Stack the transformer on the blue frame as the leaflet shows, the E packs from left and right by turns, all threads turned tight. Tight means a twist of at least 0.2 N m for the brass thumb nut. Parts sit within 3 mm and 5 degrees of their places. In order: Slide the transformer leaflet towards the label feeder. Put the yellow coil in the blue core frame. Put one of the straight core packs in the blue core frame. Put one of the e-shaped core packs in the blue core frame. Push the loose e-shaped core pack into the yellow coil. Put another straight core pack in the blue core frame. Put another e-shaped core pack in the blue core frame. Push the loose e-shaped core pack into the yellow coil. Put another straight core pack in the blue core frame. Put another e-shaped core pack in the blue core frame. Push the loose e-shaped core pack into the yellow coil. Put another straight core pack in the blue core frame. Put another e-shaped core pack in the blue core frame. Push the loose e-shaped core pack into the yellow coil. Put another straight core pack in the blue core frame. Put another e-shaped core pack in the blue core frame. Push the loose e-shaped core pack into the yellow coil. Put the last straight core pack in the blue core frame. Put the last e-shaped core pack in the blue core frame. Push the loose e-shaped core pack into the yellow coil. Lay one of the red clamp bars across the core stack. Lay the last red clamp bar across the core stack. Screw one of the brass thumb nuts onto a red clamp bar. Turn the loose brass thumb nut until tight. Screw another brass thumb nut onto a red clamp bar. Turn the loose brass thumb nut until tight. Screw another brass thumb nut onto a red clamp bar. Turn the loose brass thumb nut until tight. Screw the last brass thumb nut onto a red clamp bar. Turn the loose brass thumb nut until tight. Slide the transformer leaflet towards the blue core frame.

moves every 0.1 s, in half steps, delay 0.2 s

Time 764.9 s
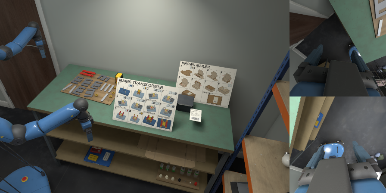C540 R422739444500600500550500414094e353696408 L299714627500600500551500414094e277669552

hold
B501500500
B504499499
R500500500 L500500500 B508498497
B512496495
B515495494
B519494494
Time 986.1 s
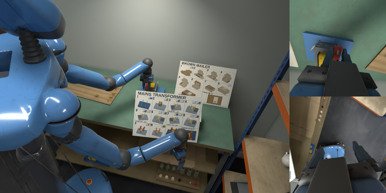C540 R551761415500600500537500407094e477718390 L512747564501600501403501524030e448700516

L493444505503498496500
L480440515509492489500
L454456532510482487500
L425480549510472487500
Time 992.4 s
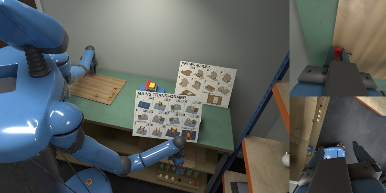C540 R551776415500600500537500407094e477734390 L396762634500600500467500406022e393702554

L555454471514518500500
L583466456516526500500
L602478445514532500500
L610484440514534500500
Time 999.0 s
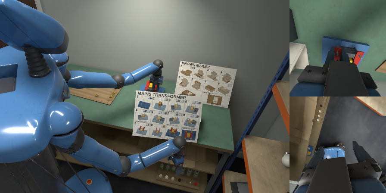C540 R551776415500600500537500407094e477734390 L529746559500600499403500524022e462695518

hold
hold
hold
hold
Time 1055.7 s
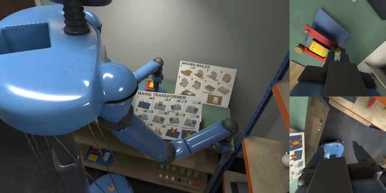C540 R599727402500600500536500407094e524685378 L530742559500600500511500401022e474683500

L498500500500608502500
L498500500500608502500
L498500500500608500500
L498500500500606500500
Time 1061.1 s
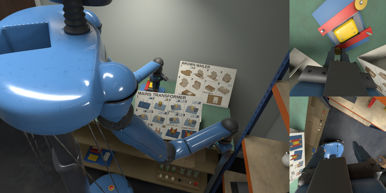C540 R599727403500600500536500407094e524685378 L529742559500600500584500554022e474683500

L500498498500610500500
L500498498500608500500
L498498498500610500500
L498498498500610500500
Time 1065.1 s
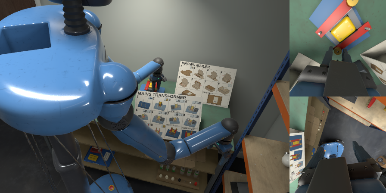C540 R599727403500600500536500407094e524685378 L529742558500600500587500550033e474683500

L498500500500390500500
L500500500502390500500
L500500500502390500467
L500500500500390500500
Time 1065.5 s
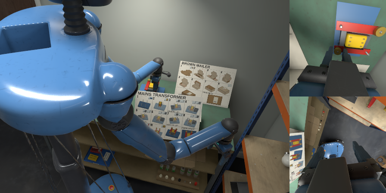C540 R599727403500600500536500407094e524685378 L529742558500600500521500598033e474683501

L500498500500398500500
L500498500500436500500
hold
hold
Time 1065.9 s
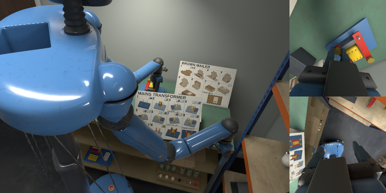C540 R599727403500600500536500407094e524685378 L529742558500600500452500588023e474683500

hold
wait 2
L500498500500546500500
L500498500500592500500
L500498500500608500500
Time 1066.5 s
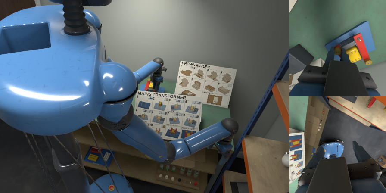C540 R599727403500600500536500407094e524685378 L529742558500600500444500583023e474683500

L500498500500610500500
L500498500500610500500
L500498498500610500500
L500498498500610500500
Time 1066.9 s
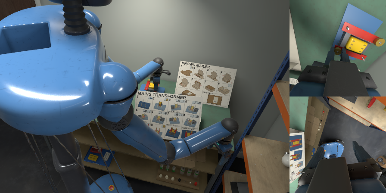C540 R599727403500600500536500407094e524685378 L529742559500600500517500599023e474683500

L500498498500610500500
L500498498498610500500
L500498498498608500500
L500498498500608500500
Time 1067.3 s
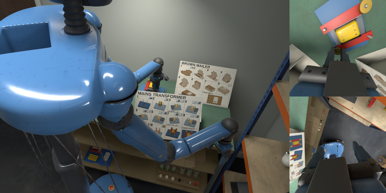C540 R599727403500600500536500407094e524685378 L529742559500600500585500553023e474683500

L498498498500610500500
L498498498500610500500
L498498498500610500500
L498498498500610500500
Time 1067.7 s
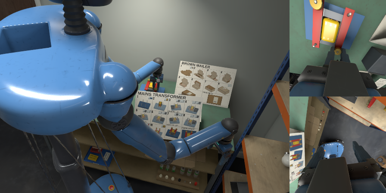C540 R599727403500600500536500407094e524685378 L529742559500600500596500474023e474683500

L498498498500610500500
L498498498500610500500
L498498498500610500500
L498498498500610502500
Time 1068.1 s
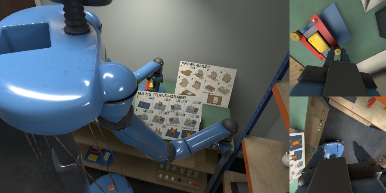C540 R599727403500600500536500407094e524685378 L530742559500600500545500411023e474683500

L498498498500608502500
L498498498500608500500
L498498500500610500500
L498496500500610500500
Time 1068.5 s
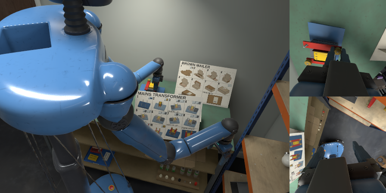C540 R599727403500600500536500407094e524685378 L530742558500600500464500407023e474683500

L498496500500610500500
L498496500500610500500
L498496500500610500510
L498496500500608500500
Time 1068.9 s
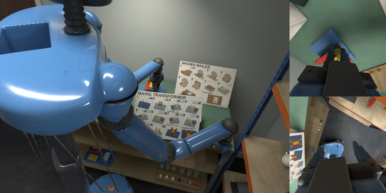C540 R599727403500600500536500407094e524685378 L529742558500600500407500464023e474683500

L498496500500594500500
L500496500500518500500
L500498498500434500500
L500500498500398500500
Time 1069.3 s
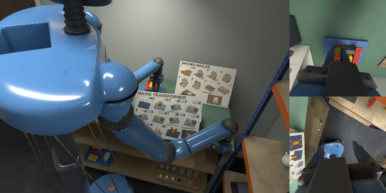C540 R599727403500600500536500407094e524685378 L529742559500600500409500541031e474683500

L500500500500390500500
L500500500500390500500
L500500500500390500500
L498500498500390500500
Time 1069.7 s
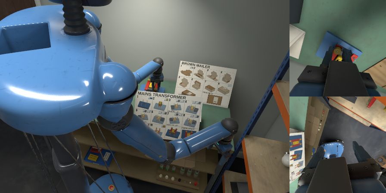C540 R599727403500600500536500407094e524685378 L529742558500600500402500478033e474683500

L498500498500390500500
L500500500500392500500
L500498500500392500500
L500498500500390500500
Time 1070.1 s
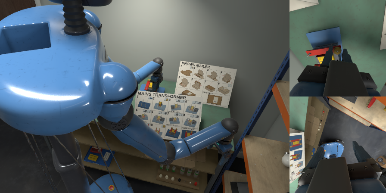C540 R599727403500600500536500407094e524685378 L529742558500600500442500418033e474683500

L500500500498390500500
L500500500498390500500
L500500500500390500500
L500500500500392500500
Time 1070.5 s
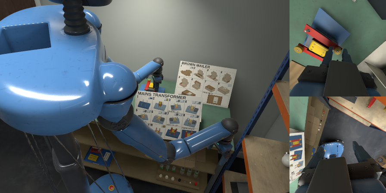C540 R599727403500600500536500407094e524685378 L529742558500600500532500405033e474683500

L498498498500392500500
L498498500500390500500
L500500500500390500500
L500500500500390500500
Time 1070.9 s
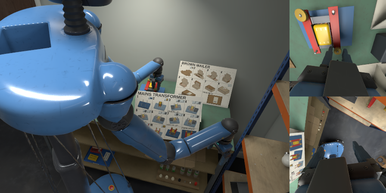C540 R599727403500600500536500407094e524685378 L529742558500600500591500459033e474683500

L500498500500390500500
L500498500500390500500
L500500500500392500500
L500500498500392500500
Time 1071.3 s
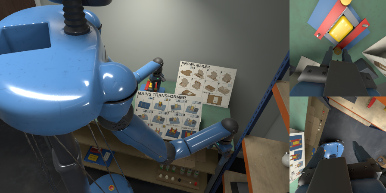C540 R599727403500600500536500407094e524685378 L529742558500600500591500541033e474683500

L500498500500390500500
L500500500500390500500
L500500500500390500467
L498500500500390500500
